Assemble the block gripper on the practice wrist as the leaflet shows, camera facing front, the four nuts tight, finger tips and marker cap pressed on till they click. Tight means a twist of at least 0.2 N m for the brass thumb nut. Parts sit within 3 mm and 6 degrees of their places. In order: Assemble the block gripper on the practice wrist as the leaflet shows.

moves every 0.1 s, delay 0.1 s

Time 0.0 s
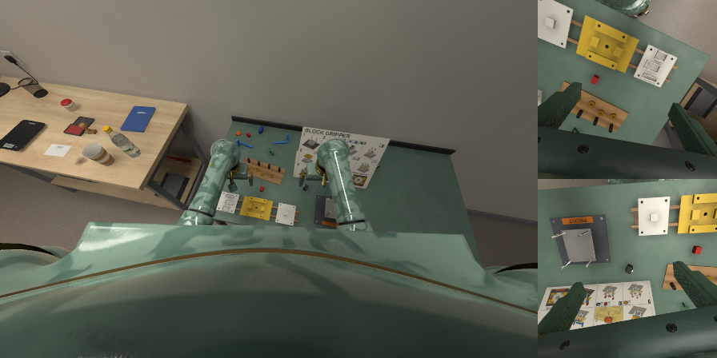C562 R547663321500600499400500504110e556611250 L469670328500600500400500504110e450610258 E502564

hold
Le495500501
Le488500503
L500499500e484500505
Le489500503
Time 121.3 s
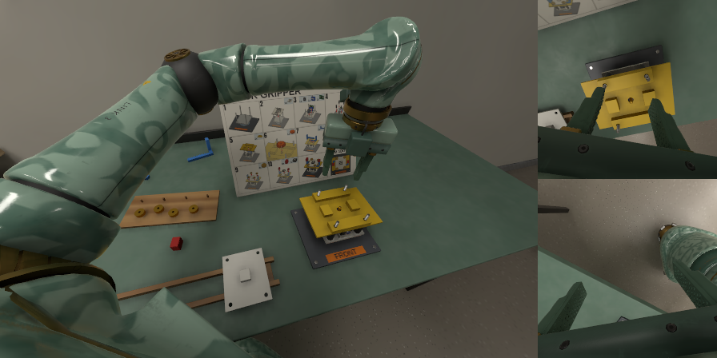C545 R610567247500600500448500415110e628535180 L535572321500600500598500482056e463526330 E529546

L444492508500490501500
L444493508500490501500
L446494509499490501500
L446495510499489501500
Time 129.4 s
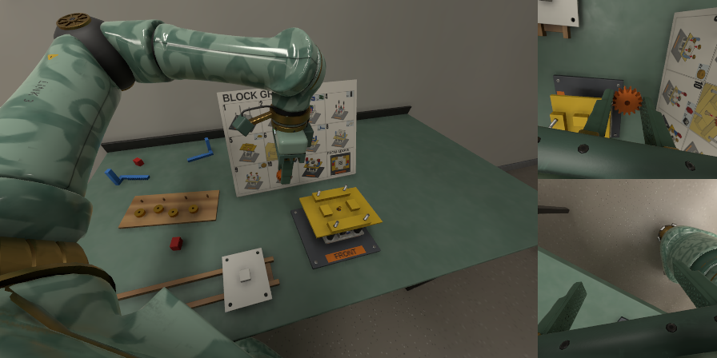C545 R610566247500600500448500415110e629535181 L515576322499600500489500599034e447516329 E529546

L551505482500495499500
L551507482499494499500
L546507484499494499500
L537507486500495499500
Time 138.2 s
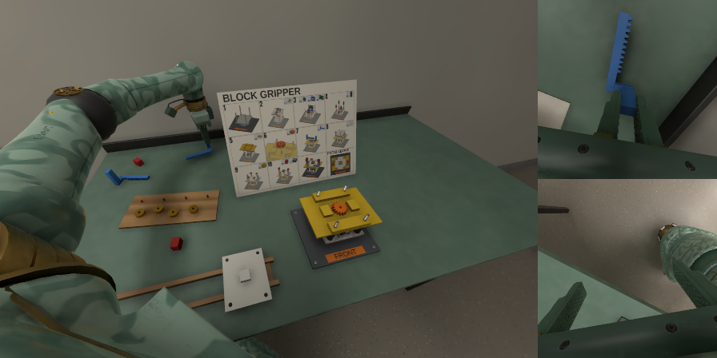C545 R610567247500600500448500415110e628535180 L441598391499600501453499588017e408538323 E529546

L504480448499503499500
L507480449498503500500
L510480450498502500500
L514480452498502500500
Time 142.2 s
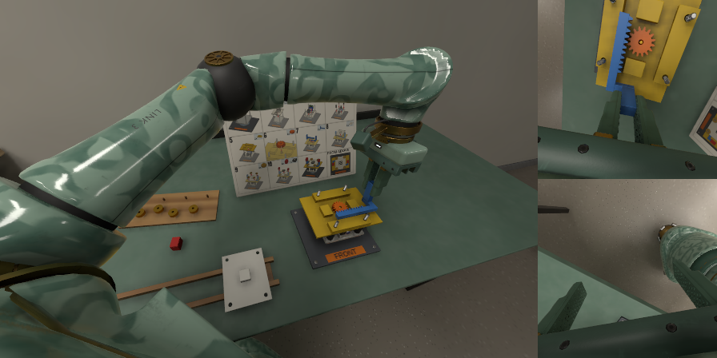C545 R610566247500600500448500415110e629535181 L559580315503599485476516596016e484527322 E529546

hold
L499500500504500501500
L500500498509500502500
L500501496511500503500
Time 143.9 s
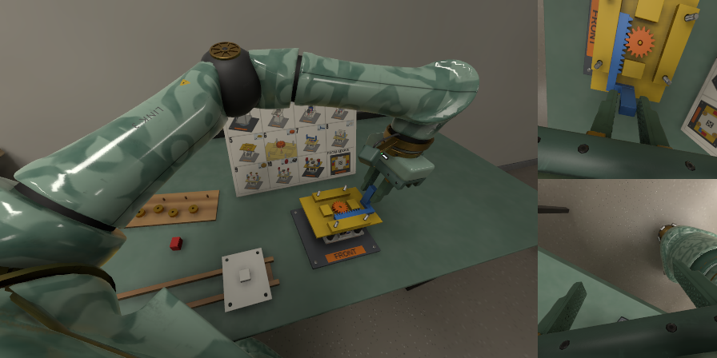C545 R610567247500600500448500415110e629535180 L559580314499600500476500597025e487522319 E529546

L499469499
L499476500
L500488500
hold
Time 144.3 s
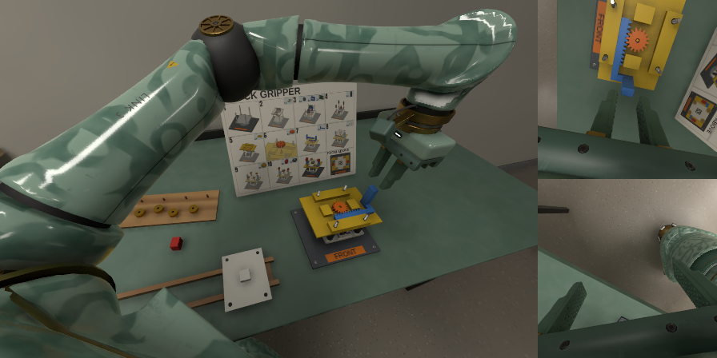C545 R610566247500600500448500415110e629535181 L559570314499600500476500597025e487517317 E529546

hold
hold
B501499501
B504496506
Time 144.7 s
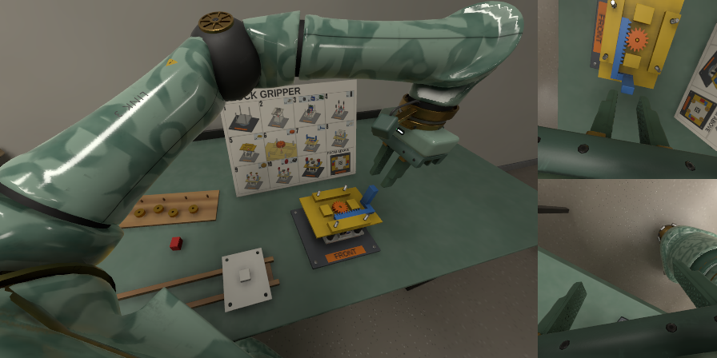C545 R610566247500600500448500415110e629535181 L559569314499600500476500597025e487517317 E529546

B508490513
B512485520
B516480526
B519477531
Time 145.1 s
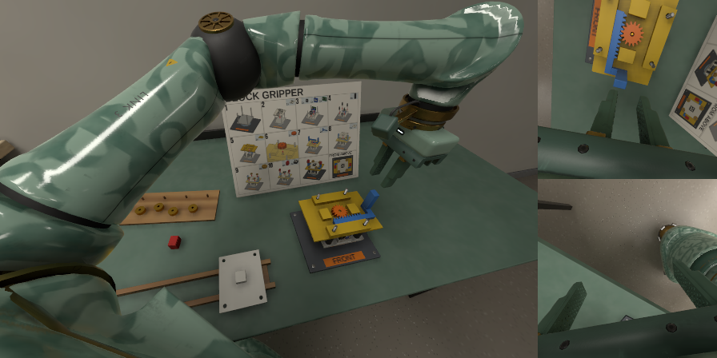C545 R610567247500600500448500415110e627535179 L559569314499600500476500597025e487517317 E529546

B521474535
B523472537
B524471538
B524471538
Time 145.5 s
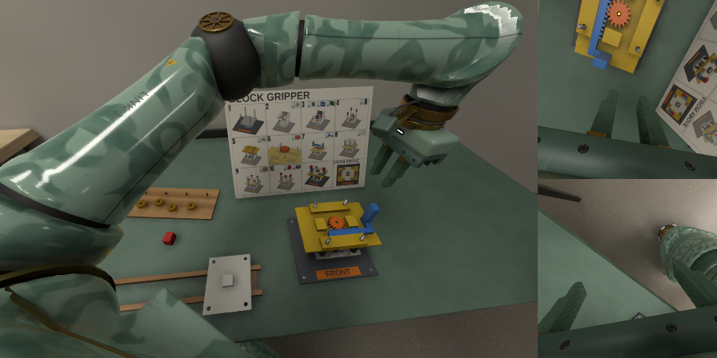C545 R610567247500600500448500415110e628535181 L559569314499600500476500597025e487517317 E529546

L499499500 B522473536
B520475533
B518478529
B515482524
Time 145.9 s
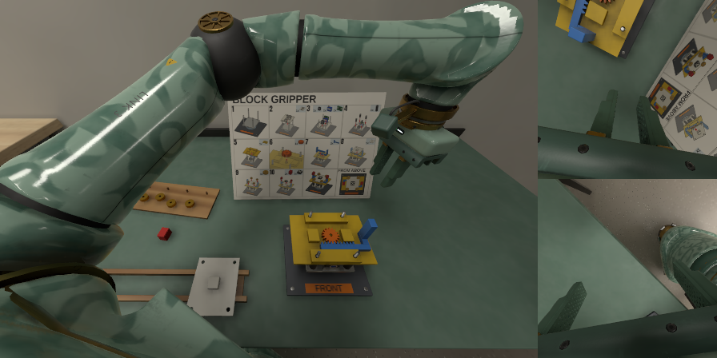C545 R610566247500600500448500415110e627535179 L559569314499600500476500597025e487516317 E529546

B510487517
B506492510
hold
hold
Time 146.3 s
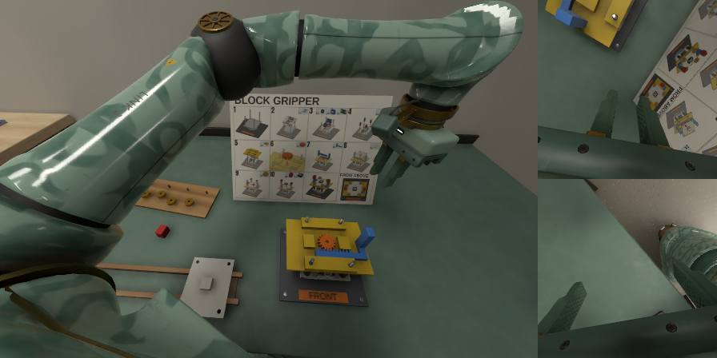C545 R610567247500600500448500415110e628535181 L559569314499600500476500597025e487516317 E529546

hold
L478498507500497500506
L457497515500493500500
L447496519500491500500
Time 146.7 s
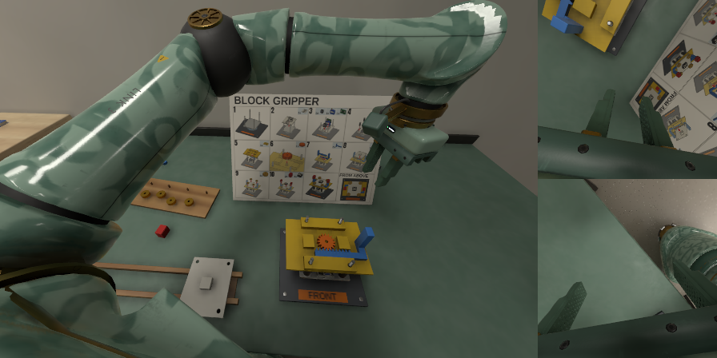C545 R610567247499600500448500415110e628535181 L553569316499600500473499596031e483516319 E529546

L447496519500492500500
L448497518499492500500
L447497518499492501500
L446498518500492501500
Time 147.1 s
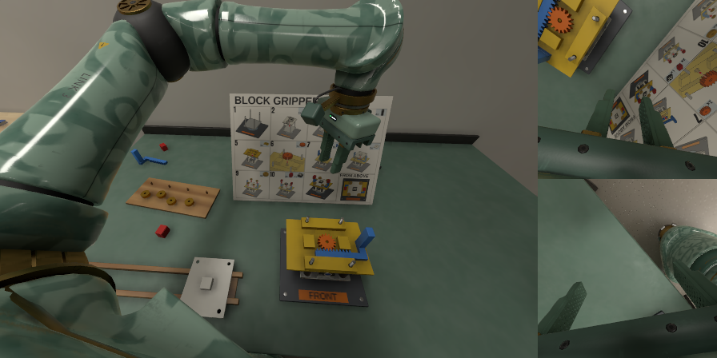C545 R610567247500600500448500415110e628535180 L529568325500600500460500592031e456513327 E529546

L446499518500491501500
L448499517499491501500
L448499518499492501500
L448500518500492501500
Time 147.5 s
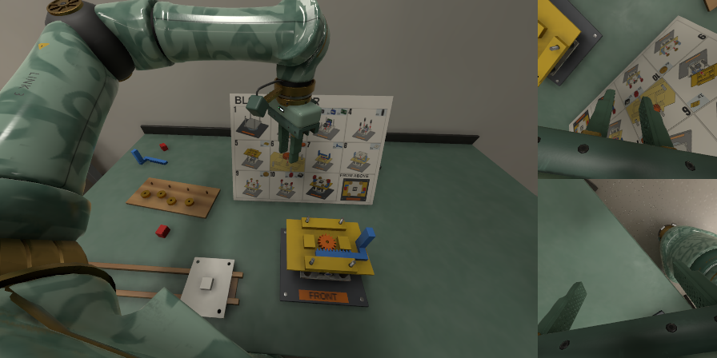C545 R610566247500600500448500415110e629535180 L510567332500600500450500587031e439514328 E529546

L446500518500491501500
L447500518500491501500
L448501518500492501500
L447502519500492501500
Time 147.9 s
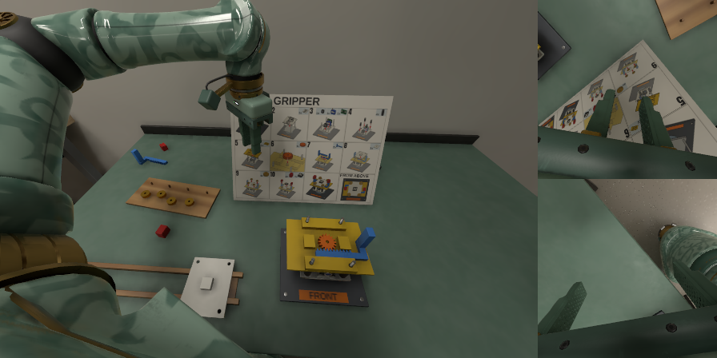C545 R610566247500600500448500415110e629535180 L488568340500600500440500580031e419517324 E529546

L447502519500492501500
L447503518500492501500
L447503518500491501500
L447503519500491501500
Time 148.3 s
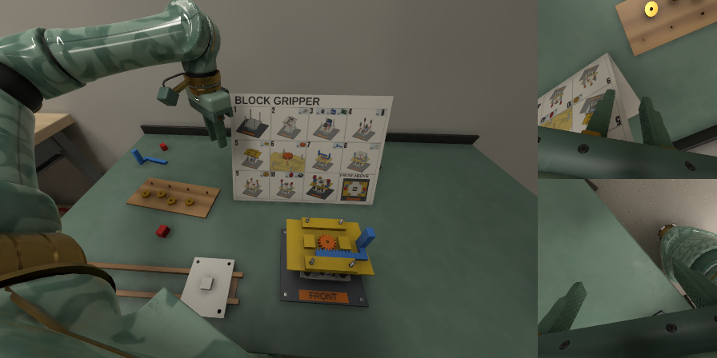C545 R610566247500600500448500415110e629535180 L463569349500600499430500571031e399525315 E529546

L447504518500492501500
L447505518500492501500
L448506518500492501500
L448507518500492501500
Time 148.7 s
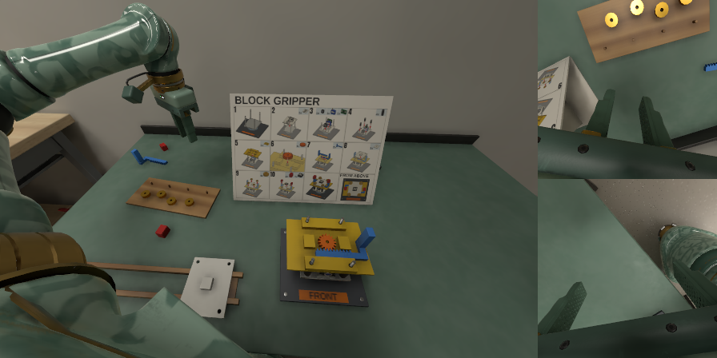C545 R610566247500600500448500415110e629535180 L441571357500600499422501562031e390531308 E529546

L448507518501491500500
L447508518501491500500
L449509518500492501500
L448511518500492501500
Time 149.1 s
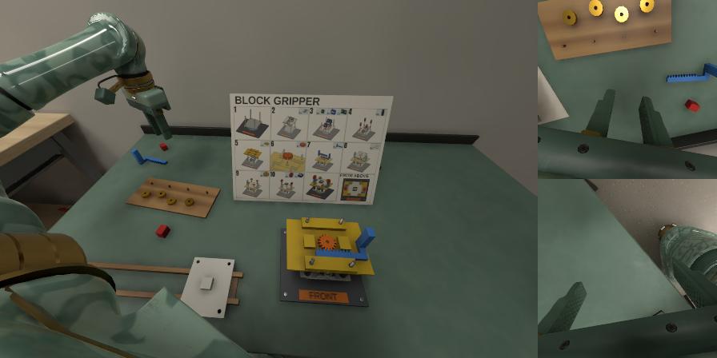C545 R610566247500600500448500415110e629535181 L422574364501600499415501553031e385535304 E529546

L449512518501492501500
L449514517501491501500
L450516517500491501500
L451519517500492501500
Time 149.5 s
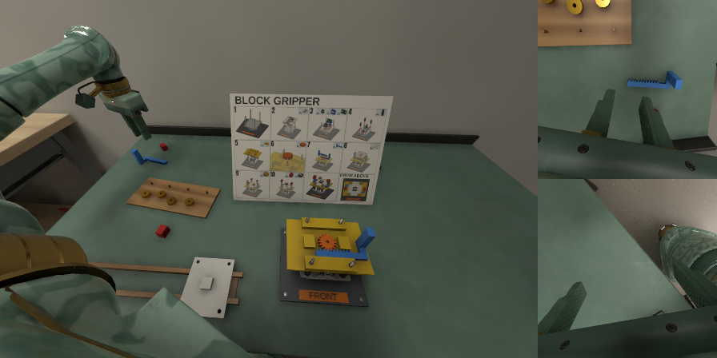C545 R610566247500600500448500415110e629535181 L398581372500600499409501541031e384537302 E529546

L455521516501492501500
L462520513501492501500
L473517509501492501500
L485510505
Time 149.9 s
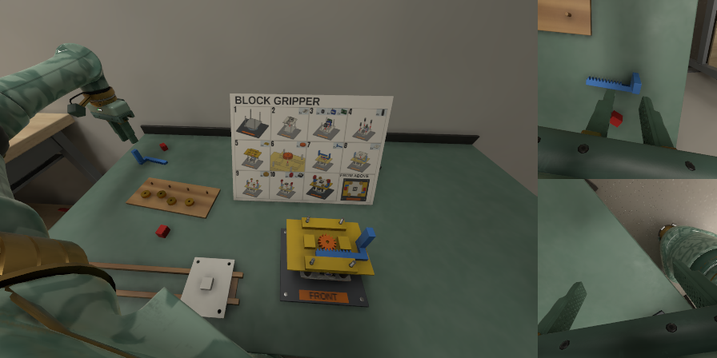C545 R610566247500600500448500415110e629535180 L382589378500600499405501530031e387537306 E529546

hold
hold
L500499500501500500500
hold
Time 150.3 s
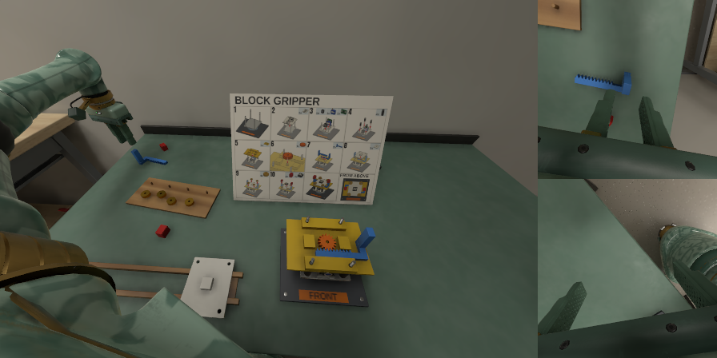C545 R610566247500600500448500415110e629535181 L381590378500600500404500529031e387538306 E529546

L500502500
L500511499
L500522499
L500527499500499500500
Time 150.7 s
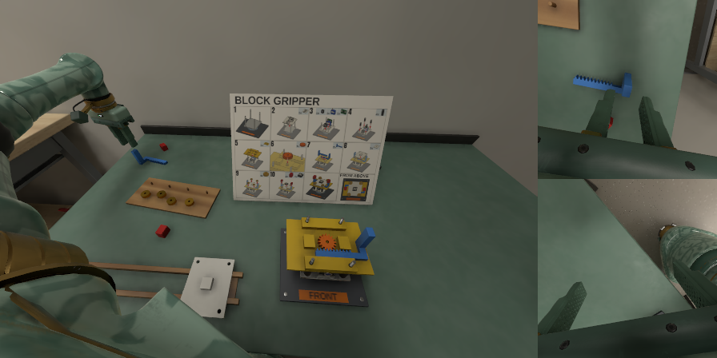C545 R610566247500600500448500415110e629535181 L381595378500600500404500529031e387539306 E529546

L500526500
L500518500
L500510500
L500504499
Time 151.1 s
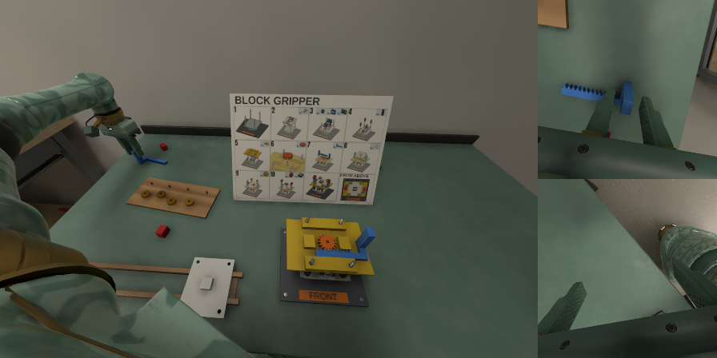C545 R610566247500600500448500415110e629535180 L381603378500600500404500528031e387540306 E529546

hold
hold
L500499500500500500468
hold
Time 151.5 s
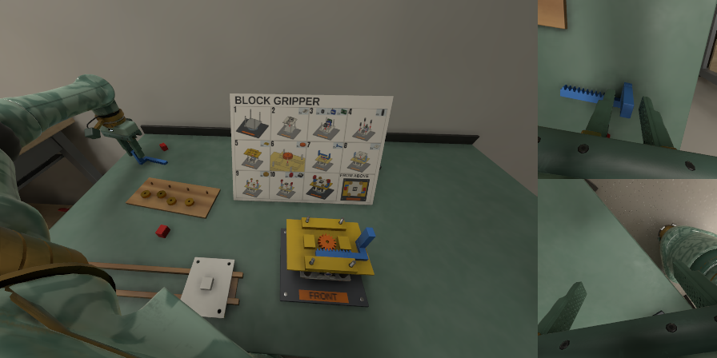C545 R610566247500600500448500415110e629535181 L381604378500600500404500528026e387540306 E529546

hold
hold
hold
L500493500
L501483499
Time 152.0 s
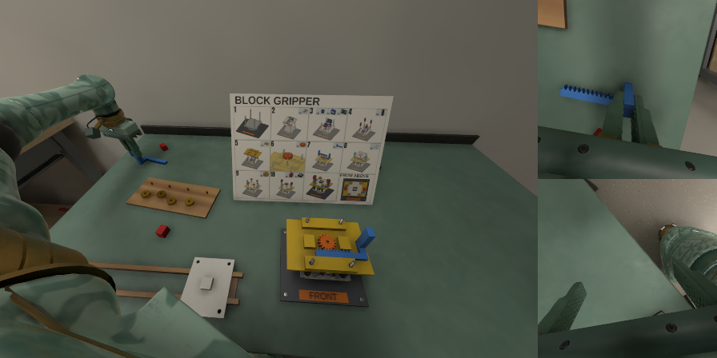C545 R610566247500600500448500415110e629535181 L381604378500600500404500528011e387540306 E529546

L509469493500499500500
L519460487
L528459481500498500500
L534465477499498499500
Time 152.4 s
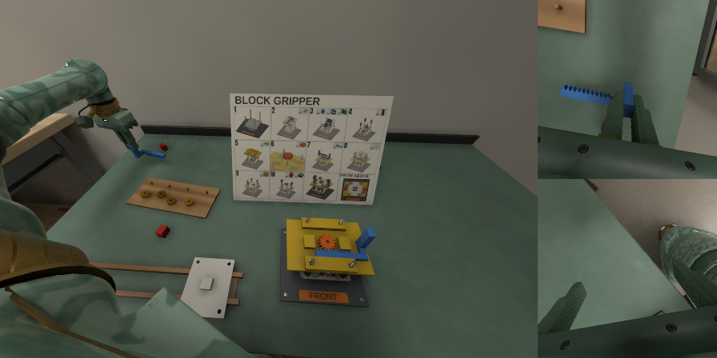C545 R610566247500600500448500415110e629535181 L385592376499600500404499527010e384539303 E529546

L539471474499498499500
L541476472499498499500
L542480471499498500500
L543483470498498500500
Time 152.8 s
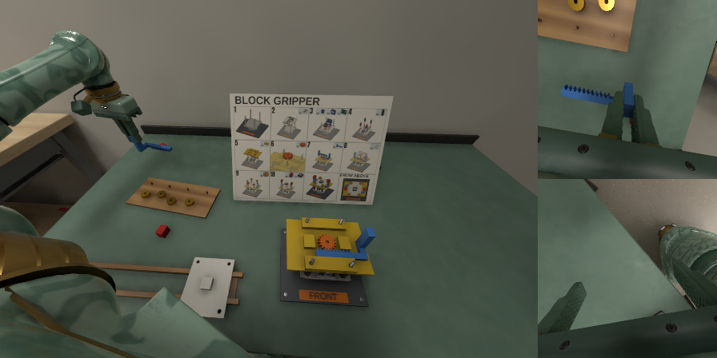C545 R610566247500600500448500415110e629535181 L403578364499600501403499524010e380540296 E529546

L545486470498498499500
L545487470499498499500
L546489469499498499500
L546490469499498499500
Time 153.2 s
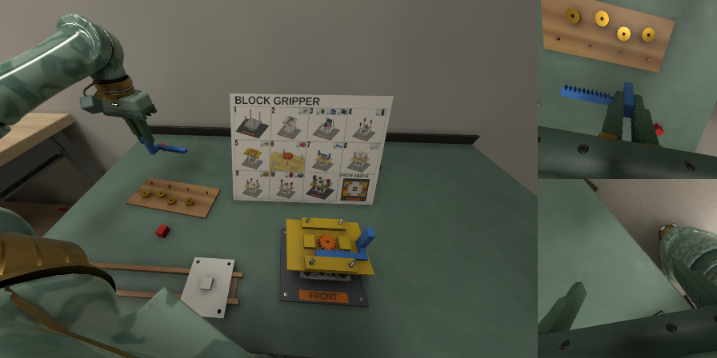C545 R610566247500600500448500415110e629535181 L419573353499600501402499521010e380539296 E529546

L546492470499498499500
L546493469499498499500
L546494469499498499500e513490517
Re501498499 L546495469e515486519
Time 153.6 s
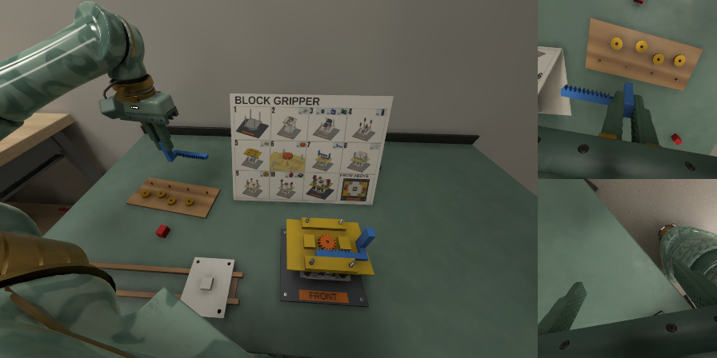C545 R610566247500600500448500415110e629535181 L439569340499600501402499518010e382537300 E529546

L546496468499498499500e520484521
L547496468499498500500e523483523
L546497469499498500500e528482524
L546498469499498499500e532480524
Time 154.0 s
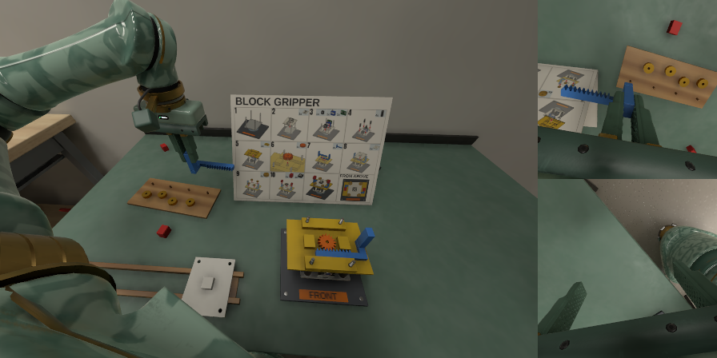C545 R611567247500600500448500415110e629536181 L460568326499600501401499515010e394530312 E529546

L546499468499498499500
L546499468499498499500
L546501468499498499500
L546502469499498499500
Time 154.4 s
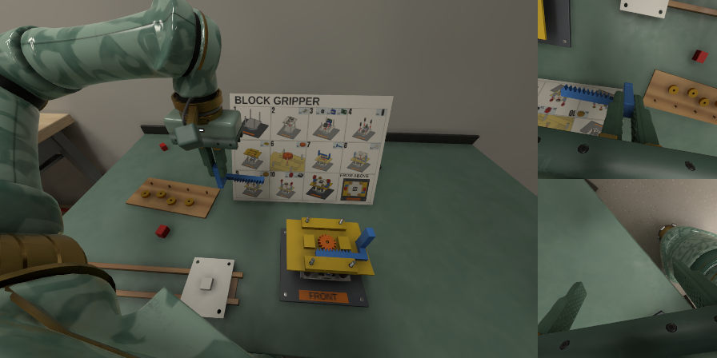C545 R610566247500600500448500415110e629535181 L480567313499600500401498512010e411519322 E529546

L546503469499498499500
L546504468499498499500
L546506468499498499500
L544507470499498499500e557493505
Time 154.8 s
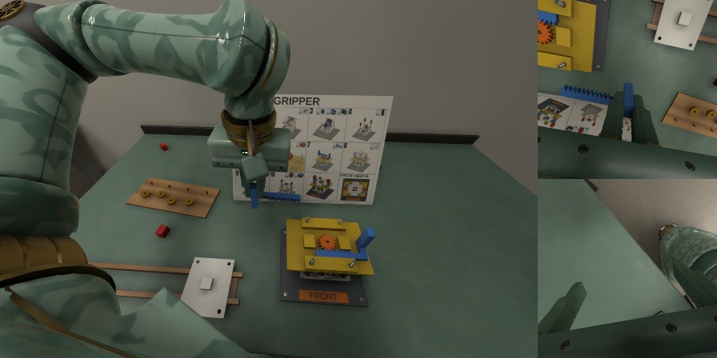C545 R610566247500600500448500415110e629535181 L499569300498600500400498509010e436512327 E529546

L537508475499498499500e549498502
L528507480500498498500e536500500
L514505488
hold
